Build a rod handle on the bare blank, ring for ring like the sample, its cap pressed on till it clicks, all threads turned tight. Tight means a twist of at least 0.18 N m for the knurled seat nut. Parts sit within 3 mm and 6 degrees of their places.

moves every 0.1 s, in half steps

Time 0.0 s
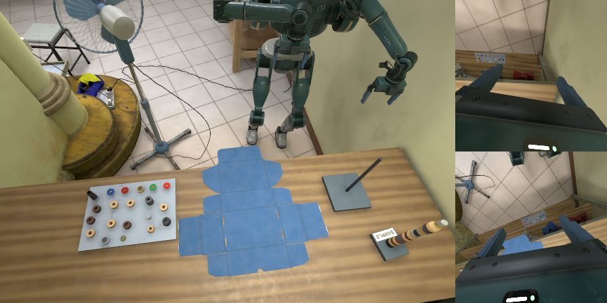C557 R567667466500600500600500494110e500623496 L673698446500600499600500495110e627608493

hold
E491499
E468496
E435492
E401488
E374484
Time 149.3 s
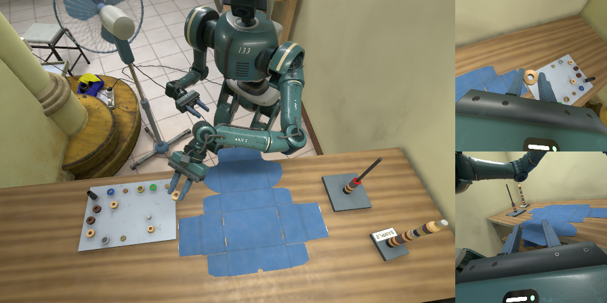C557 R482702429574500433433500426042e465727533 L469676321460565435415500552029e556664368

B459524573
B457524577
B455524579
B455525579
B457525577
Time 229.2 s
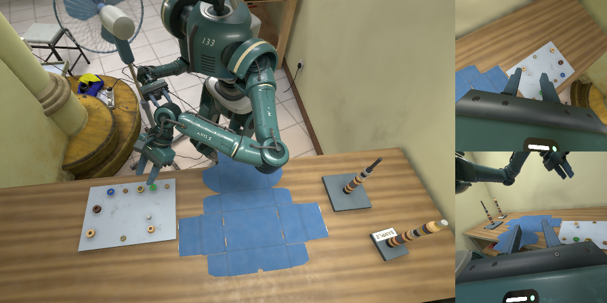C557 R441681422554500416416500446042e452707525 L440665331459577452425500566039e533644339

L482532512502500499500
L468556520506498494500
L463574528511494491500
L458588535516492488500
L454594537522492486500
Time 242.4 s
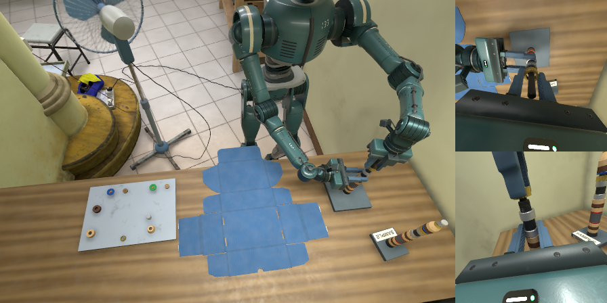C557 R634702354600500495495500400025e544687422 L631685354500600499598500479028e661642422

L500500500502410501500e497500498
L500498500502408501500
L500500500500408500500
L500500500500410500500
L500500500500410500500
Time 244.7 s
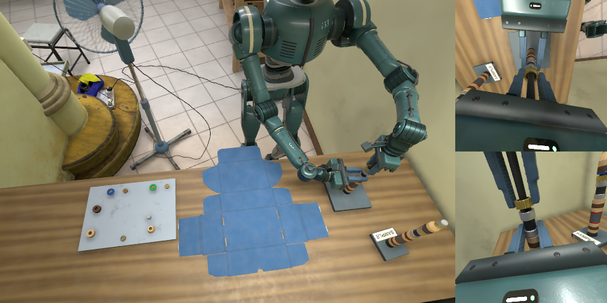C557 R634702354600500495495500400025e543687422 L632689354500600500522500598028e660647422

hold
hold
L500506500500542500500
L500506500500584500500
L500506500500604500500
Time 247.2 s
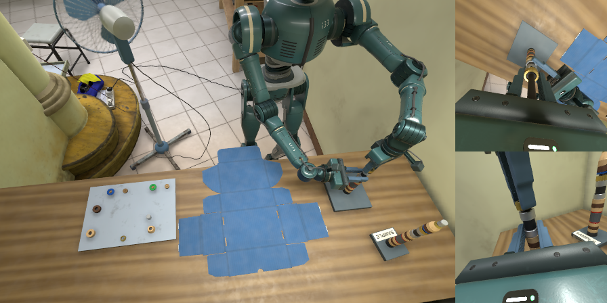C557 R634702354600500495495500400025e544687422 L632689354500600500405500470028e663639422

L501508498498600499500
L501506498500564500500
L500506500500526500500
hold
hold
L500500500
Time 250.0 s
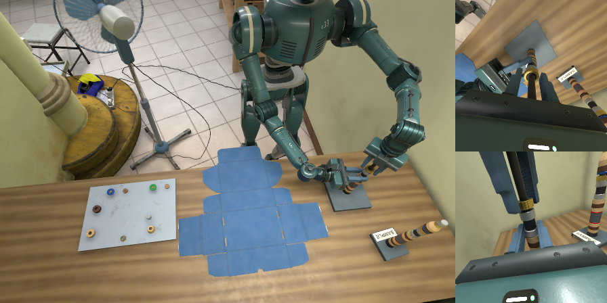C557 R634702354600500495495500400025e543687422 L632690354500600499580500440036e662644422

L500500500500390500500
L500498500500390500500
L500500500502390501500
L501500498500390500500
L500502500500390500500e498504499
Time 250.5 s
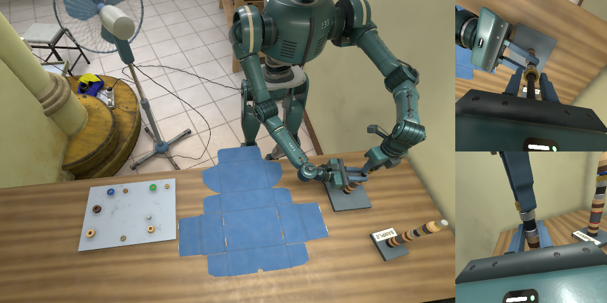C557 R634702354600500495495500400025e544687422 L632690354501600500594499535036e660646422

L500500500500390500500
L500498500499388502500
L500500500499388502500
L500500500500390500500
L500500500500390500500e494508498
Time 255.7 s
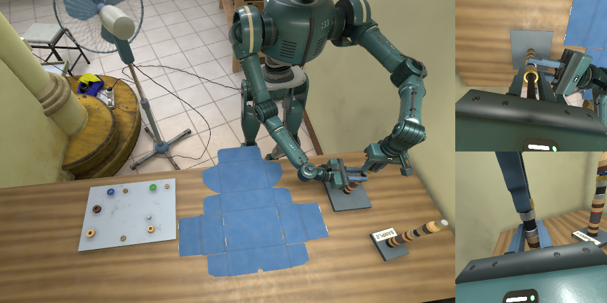C557 R634702354600500495495500400025e543687422 L632690354500600500400500508031e663640422

hold
hold
L500500500500492500500
L500500500500454500500
L500500500500414500500
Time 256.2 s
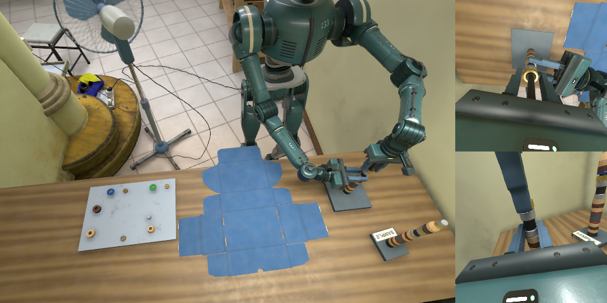C557 R634702354600500495495500400025e544687422 L632690354500600500400500495036e663640422

L500502500500394500500
L500502500500390500500e500502500
L500500500500390500500
L500500500500390500500
L498500499500388500500
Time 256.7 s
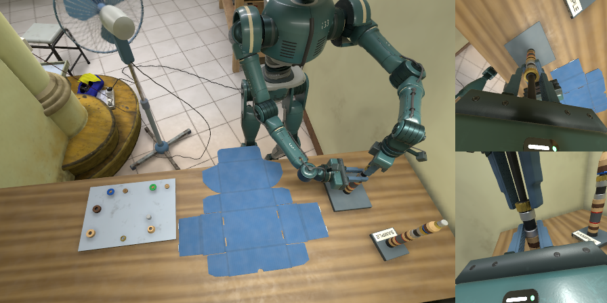C557 R634702354600500495495500400025e543687422 L632690354500600500448500414036e663641422

L500500500500390500500e498502499
L500500500500390500500
L503500499500390500500
L500502500502390501500
L500500500500388500500
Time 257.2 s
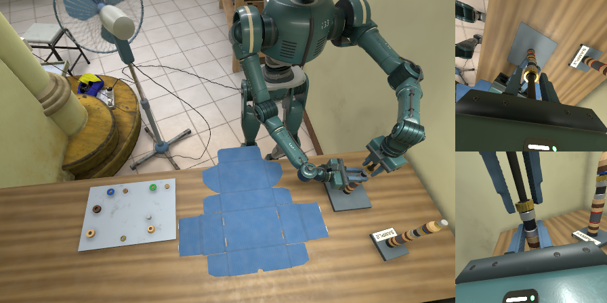C557 R634702354600500495495500400025e543687422 L632690354500600500544500410036e662643422

L500500500500388500500e498502499
L500500500500390500500
L501500498499390502500
L500502500499390502500
L500502500500390500500
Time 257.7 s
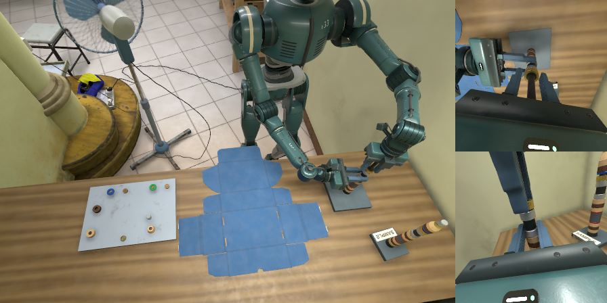C557 R634702354600500495495500400025e543687422 L632690354500600500599500490036e661645422

L500500500500390500500e497504498
L500500500500390500500
L501500498500388500500
L500500500500390500500
L500500500500390500500
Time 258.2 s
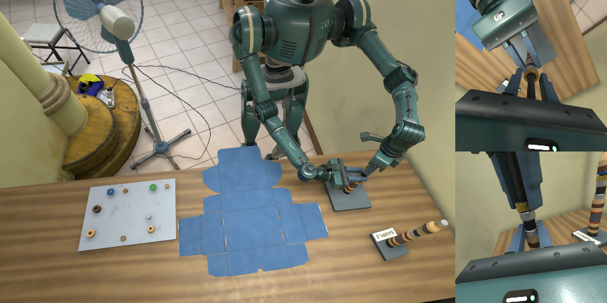C557 R634702354600500495495500400025e543687422 L632690354500600500562500578036e660647422

L500500500499390502500e499508502
L500502500499390502500
L500500500500388500500
L500500500500390500500
L500500500500390500500e496506499
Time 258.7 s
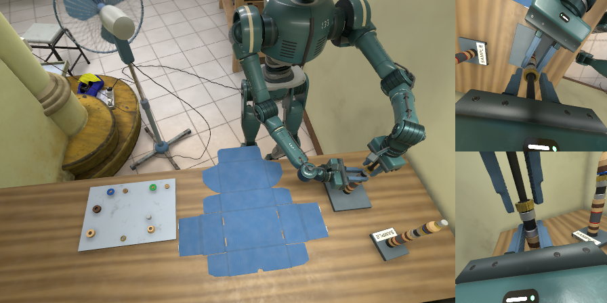C557 R634702354600500495495500400025e544687422 L632690354500600500468500595036e659650422

L500502500500396500500
L500500500500434500500
L500500500500476500500
hold
L501500498500500500481
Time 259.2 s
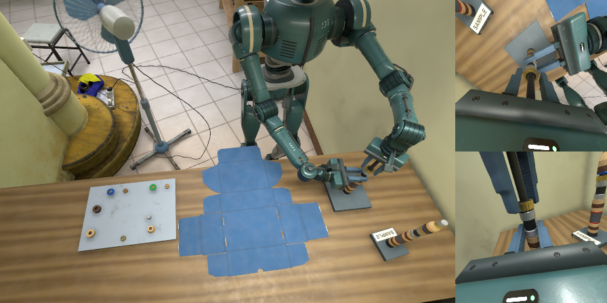C557 R634702354600500495495500400025e544687422 L632690354500600500426500568036e658651422

hold
hold
hold
hold
hold
L500500500500544500500
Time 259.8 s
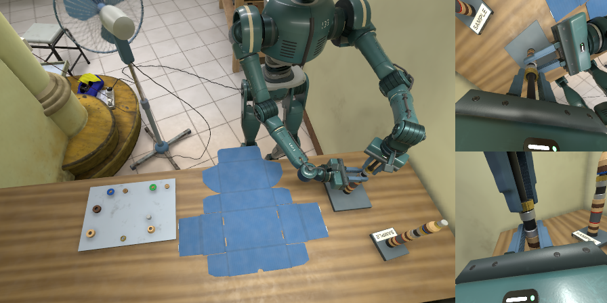C557 R634702354600500495495500400025e544687422 L632690354500600500428500570028e658651422

L500500500500590500500
L500500500500610500500
L500502500500610500500
L500502500500610500500e508486498
L500500500500610500500
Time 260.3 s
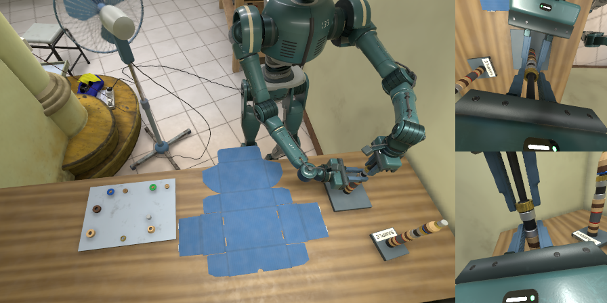C557 R634702354600500495495500400025e543687422 L632690354500600500518500598028e660649422

L500500500500610500500
L500500500500612500500
L500500500500610500500
L500500500501612498500e503488499
L500500500501610498500
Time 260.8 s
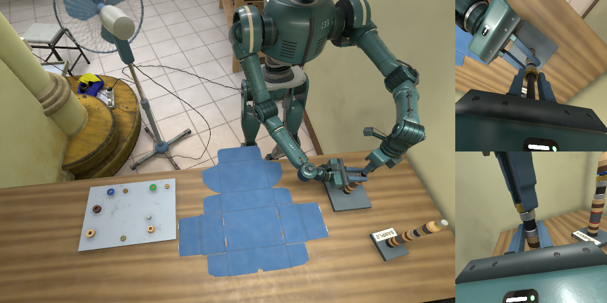C557 R634702354600500495495500400025e543687422 L632690354500600500593500537028e661646422

L500500500500610500500
L500502500500610500500
L500500500501610498500e503486499
L500500500501612498500
L500500500500612500500
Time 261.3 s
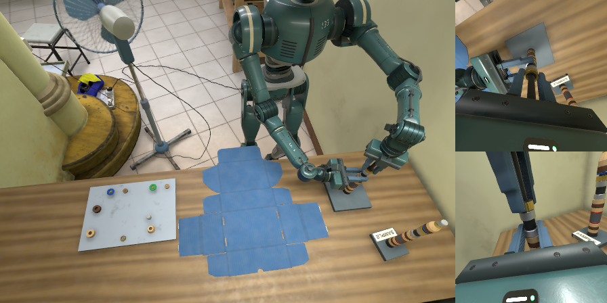C557 R634702354600500495495500400025e544687422 L632690354500600500581500442028e662644422

L500500500500610500500
L500502500500610500500
L500502500500610500500
L500500500500610500500e503490499
L500500500500612500500
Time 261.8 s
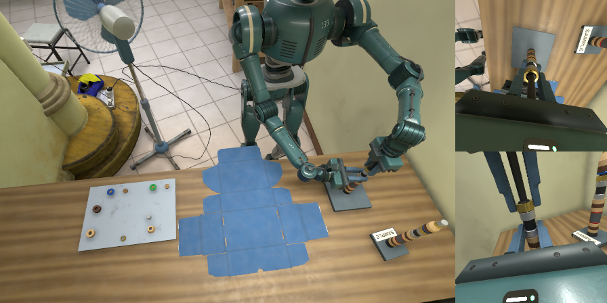C557 R634702354600500495495500400025e543687422 L632690354500600500495500400028e662642422

L500500500500612500500
L500500500500610500500
L500500500500610500500
L500502500500610500500e503488499
L500502500500610500500
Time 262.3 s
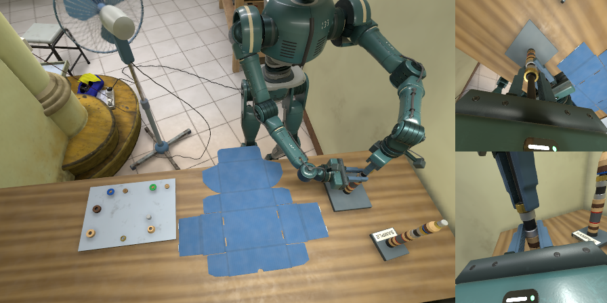C557 R634702354600500495495500400025e543687422 L632690354500600500413500450028e662641422

L500500500500610500500
L500500500500604500500
L500500500500566500500
L500500500500526500500
hold
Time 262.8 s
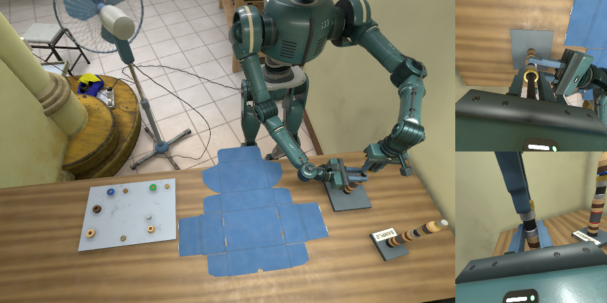C557 R634702354600500495495500400025e543687422 L632690354500600500400500508028e663640422

hold
L498500499500500500510
L498500499500500500508
hold
hold
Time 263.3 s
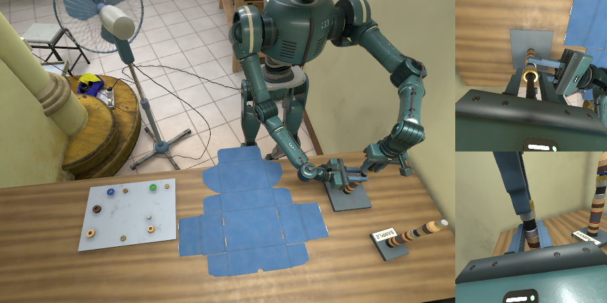C557 R634702354600500495495500400025e543687422 L631690354500600500400500508036e663640422

L503500499500492500500
L500500500500454500500
L500502500500412500500
L500502500500392500500e498504499
L501500498500388500500
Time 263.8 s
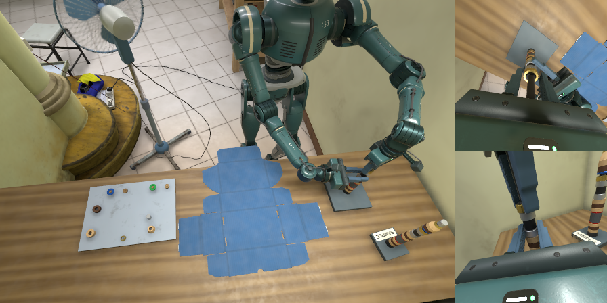C557 R634702354600500495495500400025e543687422 L632690354500600500414500448036e662641422

L501500498500388500500
L500500500500388500500e500500500
L500502500500388500500
L500500500500388500500
L500500500500388500500
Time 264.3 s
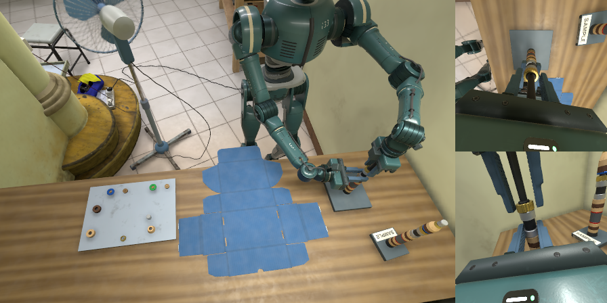C557 R634702354600500495495500400025e543687422 L632690354500600500489500401036e662642422

L500500500500388500500
L500500500500388500500
L500500500500386500500e501504503
L500502500500386500500
L502500501500388500500
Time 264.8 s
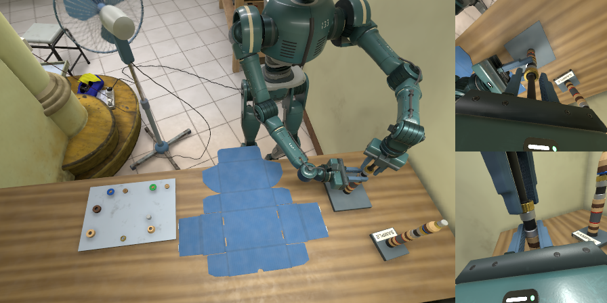C557 R634702354600500495495500400025e543687422 L632690354500600500585500447036e662644422

L500502500500388500500
L500500500500388500500
L500500500500388500500e498502499
L500500500499388502500
L501500498499388502500
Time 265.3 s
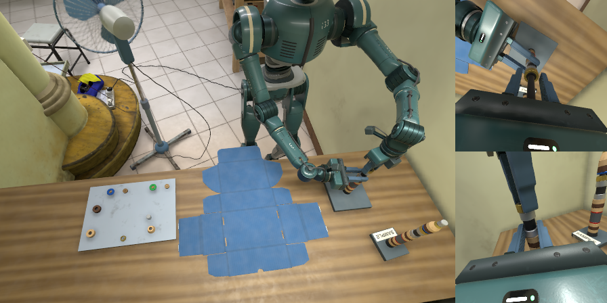C557 R634702354600500495495500400025e543687422 L632690354500600500589500545036e661646422

L500502500500386500500
L500500500500388500500
L500500500500394500500
L500500500500432500500e498500499
hold
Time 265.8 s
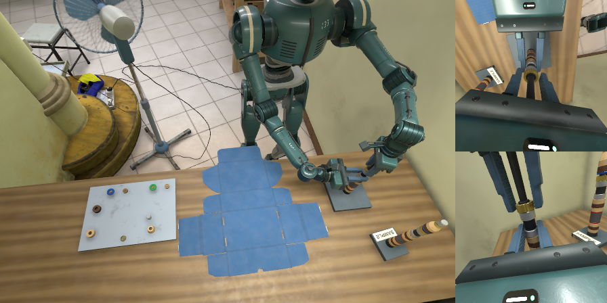C557 R634702354600500495495500400025e543687422 L632690354500600500529500596036e660648422

hold
L500502500500500500482
hold
hold
hold
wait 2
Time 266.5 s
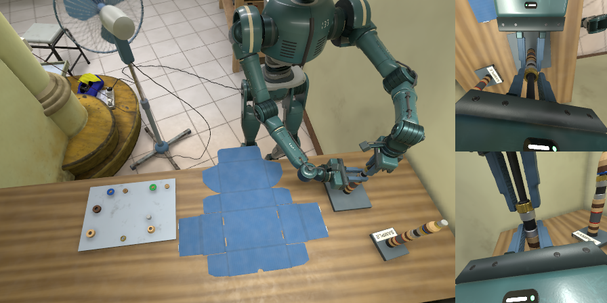C557 R634702354600500495495500400025e543687422 L632690354501600500528500596028e660648422

L500500500500542500500
L500500500500582500500
L500500500500600500500
L500500500502602501500
L500500500502602501500
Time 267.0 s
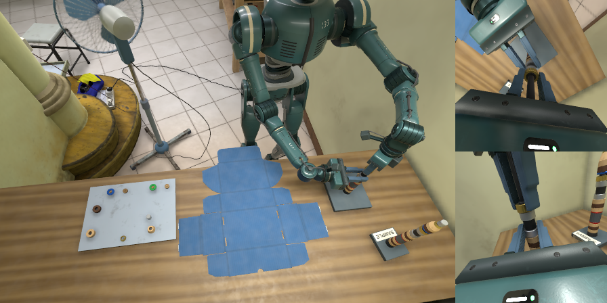C557 R634702354600500495495500400025e543687422 L632690354500600500581500559028e661647422

L500500500500600500500
L500500500500600500500e506486499
L500500500500600500500
L500500500500602500500
L500500500500602500500
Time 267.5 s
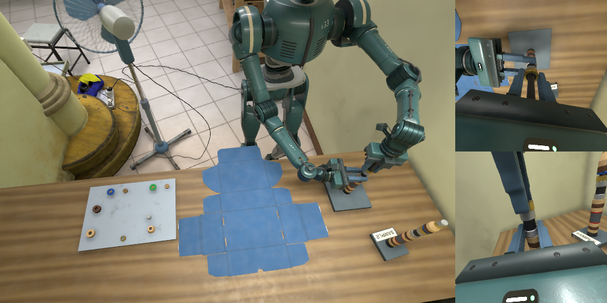C557 R634702354600500495495500400025e543687422 L632690354500600500596500472028e662644422

L500500500500600500500
L498500499500602500500
L498500499500602500500
L500500500500602500500e502486497
L500500500500600500500
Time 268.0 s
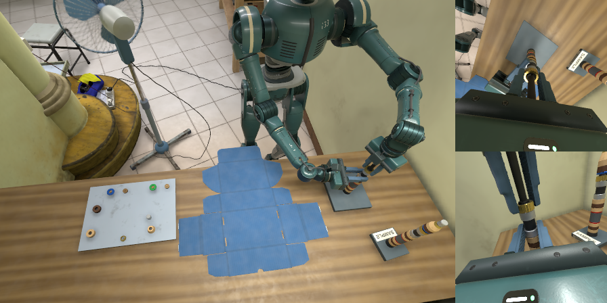C557 R633702354600500495495500400025e543687422 L632690354500600500535500406028e662643422

L500500500500596500500
L500500500500582500500
L500500500500566500500
L500500500500558500500
L500500500500554500500
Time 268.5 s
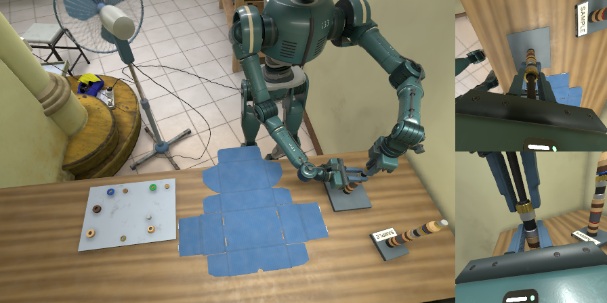C557 R634702354600500494494500400025e543687422 L632690354500600499468499405028e663642422

L500500500501542498500
R500500500500500500500 L500500500500492500500
hold
hold
hold
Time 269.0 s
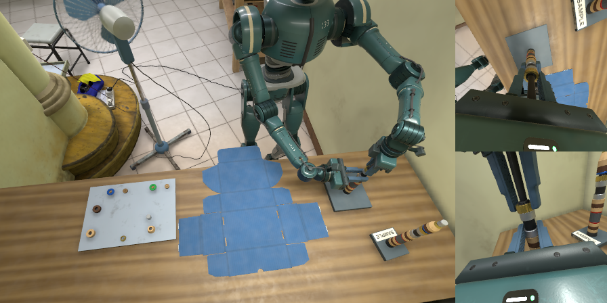C557 R634702354600500495495500400024e543687422 L632690354500600499462499408028e663642422

hold
R500500500500500500518 L500500500500498500510
hold
L500500500500500500500
hold
R498500499 L497500501
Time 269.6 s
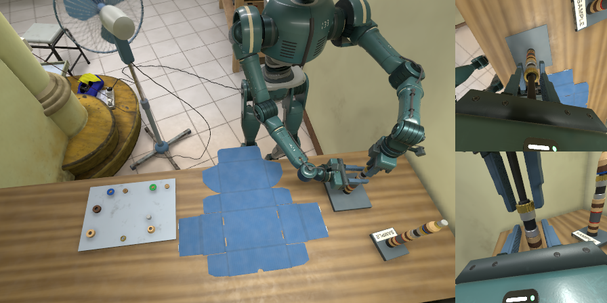C557 R634702354600500495495500400042e543687422 L632690354500600499462499408038e663642422

R483500501 L488494504
R463500502 L475488510
R436500506 L455478518500502500500
R415496513 L440470525498506499500
R408492535 L436468528498518496500
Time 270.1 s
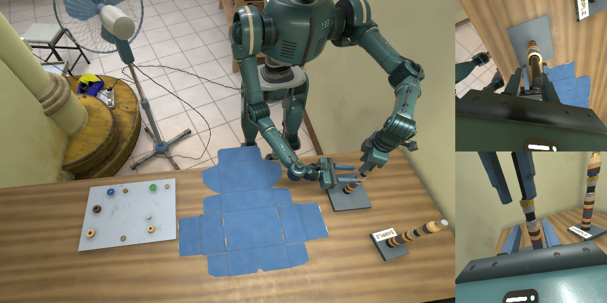C557 R621701355600500494494500400042e534694426 L623686357500600499460499408038e661641422

R416482562500496500500 L445472526496528495503
R433474583500494500500e440546573 L460480521496532495500
R447470595498492499500e449538577 L476488515496534495500
R455470602499492497500 L487494508494534494500
R455468602501492498500 L494498506494534494500
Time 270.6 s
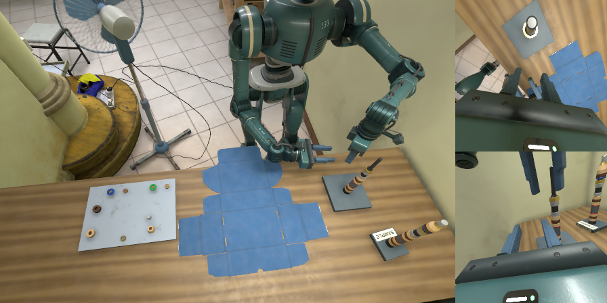C557 R604695377600500498498500400042e518705445 L613681362504600494436498423041e660639421

R454468603500492500500 L501500503496534492500
R455468602500492500500e452512574 L506504502496534492500
R455468602501492498500 L512506500494530494500
R456468600499492497500 L516508498495526497500
R459470595498492499500 L517510499497518498500
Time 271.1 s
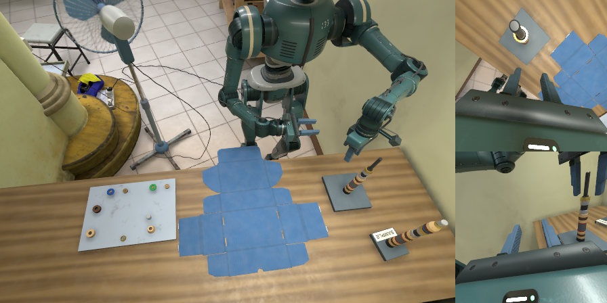C557 R592686403600500505505500400042e504708464 L615682363507599488417499445041e663639422

R461474585500492500500 L516510498499512497500
R470480564e473492549 Le508494503
R480486545
R491492521
hold
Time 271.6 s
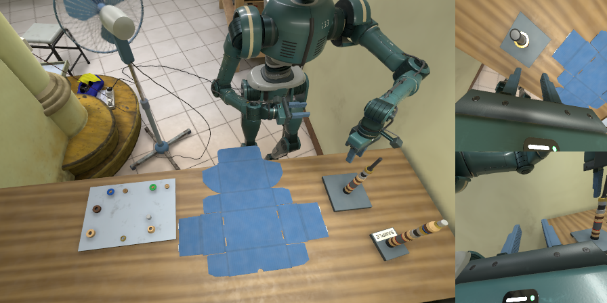C557 R585681419600501508508500400042e496706476 L617683362508599487414500449041e665639423

R500500500500498500500 L500500500
hold
hold
B501498495
B503495488
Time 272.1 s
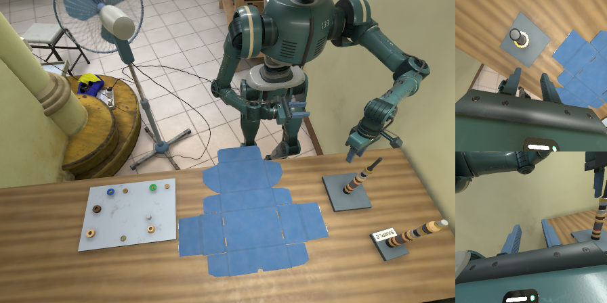C557 R584681418600501508508500400042e496706476 L617683362508599487414500449041e664639422

B506492478
B508489469
R499502497 B510485460
B512482452
R498500499 B514479444
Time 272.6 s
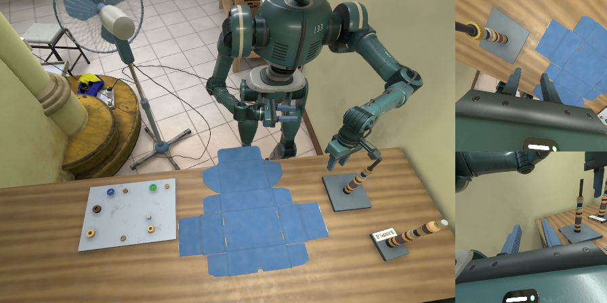C557 R570682412600501496496500400042e489706479 L595683352506599486408500460041e649639406

B516477438
B517474432
B518472427
B519470423
B519469420
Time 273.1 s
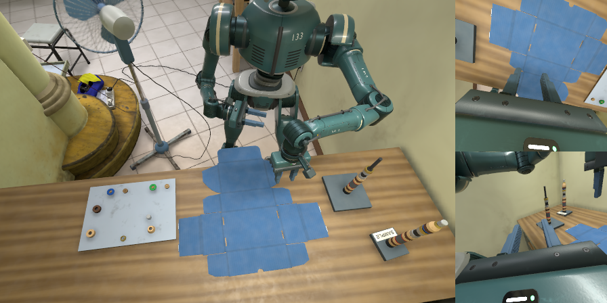C557 R537682403596501471471500404042e476706489 L546683339503599485401500485041e612639378

B520469417
B520468416
B520468416
B520468417
B519469418
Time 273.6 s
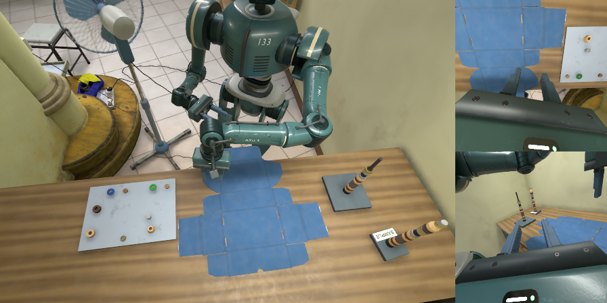C557 R500682404584501446446500416042e464706506 L491684340499599485401500512041e560639358

B519470421
B518472426
B517474431
B516476436
B514478443
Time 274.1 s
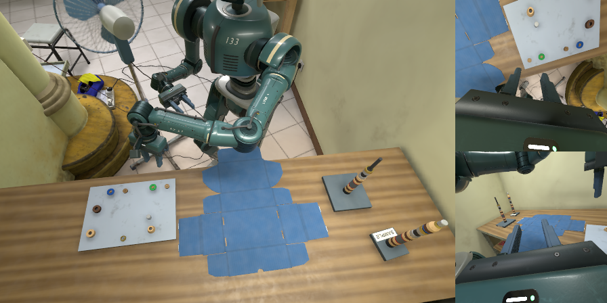C557 R462682417564501423423500436042e458706522 L435684358494599486409500541041e512639354

B512481451
B511484458
B509488466
B506491475
B504495484
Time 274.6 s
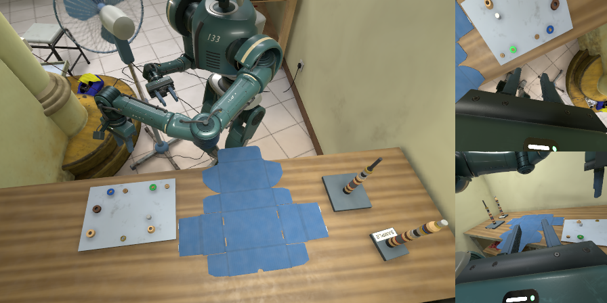C557 R446682427553500415415500447042e457706532 L410684373492599487416501554041e486639358

hold
hold
hold
hold
hold
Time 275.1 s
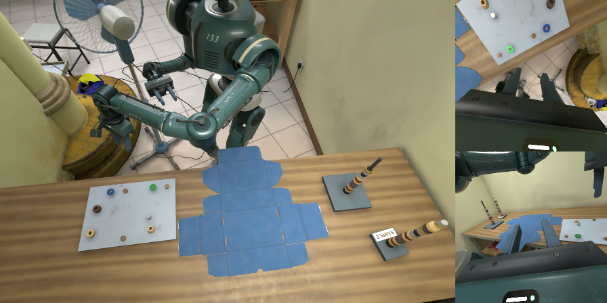C557 R445682427552501414414500448042e457706532 L409683374492599487416500555041e484639358

hold
hold
L492510491498502501500
L482520481498504504500
L468534470495512508500
